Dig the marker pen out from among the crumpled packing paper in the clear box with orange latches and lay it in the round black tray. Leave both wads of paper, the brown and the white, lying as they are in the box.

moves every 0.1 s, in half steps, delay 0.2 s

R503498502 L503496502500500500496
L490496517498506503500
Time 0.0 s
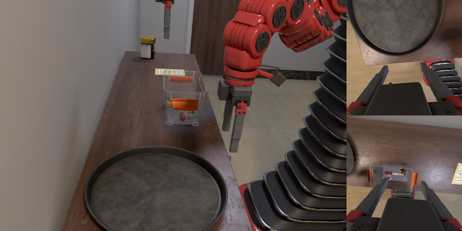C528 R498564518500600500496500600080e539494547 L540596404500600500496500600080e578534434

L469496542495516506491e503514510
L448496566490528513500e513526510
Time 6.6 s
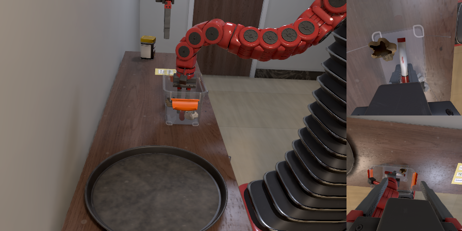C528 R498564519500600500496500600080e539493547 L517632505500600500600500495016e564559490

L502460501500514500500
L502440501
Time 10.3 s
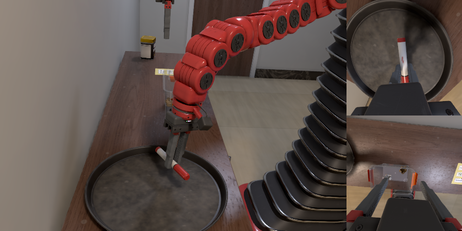C528 R498564518500600500496500600080e539493547 L508622407485599491581517555016e554539446

L503538500
L502522504
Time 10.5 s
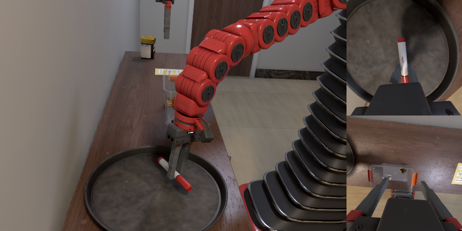C528 R498564518500600500496500600080e539493547 L509628405486599491582516555016e554541442

hold
hold
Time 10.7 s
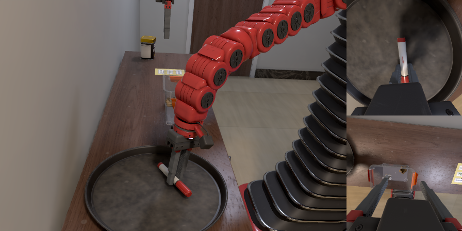C528 R498564518500600500496500600080e539493547 L509631405486599491582517555016e554542441

hold
hold
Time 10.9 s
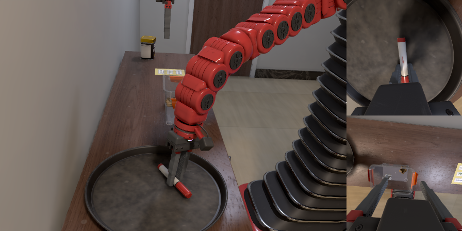C528 R499564518500600500496500600080e539493547 L509632405486599490582517555016e554543440

L502500501500500500510
hold
hold
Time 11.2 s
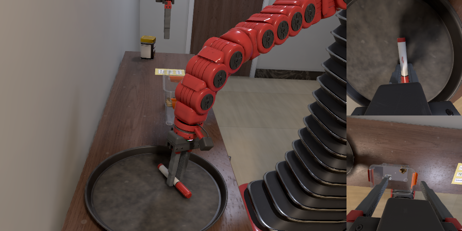C528 R499564518500600500496500600080e539493547 L509632405486599491582517555016e554542440

hold
L505490504
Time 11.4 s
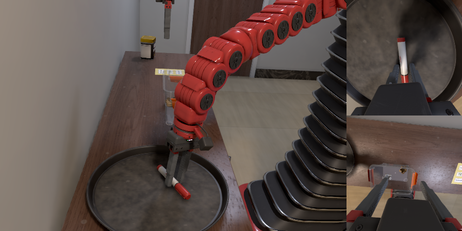C528 R499564518500600500496500600080e539493547 L509631404486599491582516555025e554542440

L508470506
L511440508498500503525e501468536
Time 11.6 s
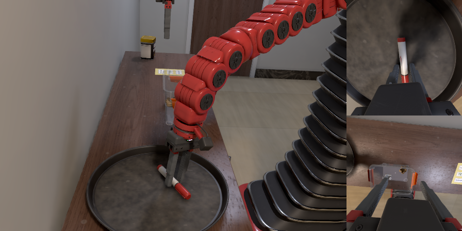C528 R499564518500600500496500600080e539493547 L509631404486599491582516555025e553542440

L513412512496500505500e504450545
L516394515495500506540
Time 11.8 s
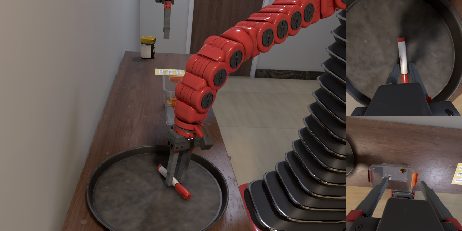C528 R498564518500600500496500600080e539493547 L509629404486599491582517555026e554542441

L515386516493500510540
L513394500490496513532e530462540
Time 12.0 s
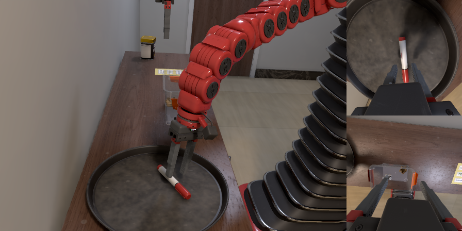C528 R498564518500600500496500600080e539493547 L510622405484598490581519555041e554538444

L507418490493494512500e544504511
L506446499495500506500e555544483
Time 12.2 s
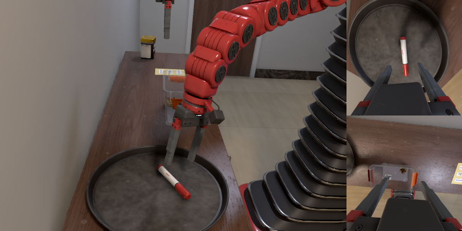C528 R499564518500600500496500600080e539493547 L512613406481597488581523555070e556532449

L506470512e549552472
L506480522e539540472
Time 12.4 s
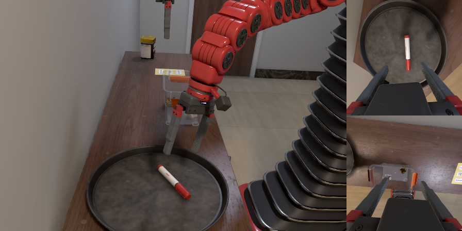C528 R499564518500600500496500600080e539493547 L512606404478596485578527556080e560530452

L507484518e528524476
L504488511502502501500
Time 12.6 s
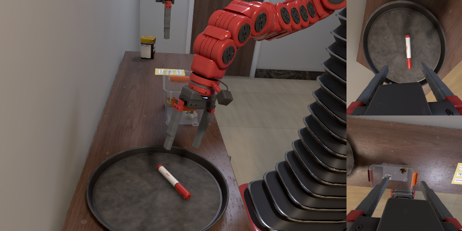C528 R499564518500600500496500600080e539493547 L512604405477596484579528555080e565535450

hold
hold
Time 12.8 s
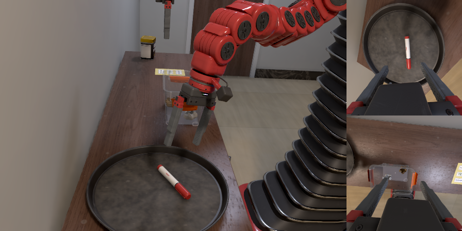C528 R498564518500600500496500600080e539493547 L512602407477596484579528554080e568537448

hold
hold
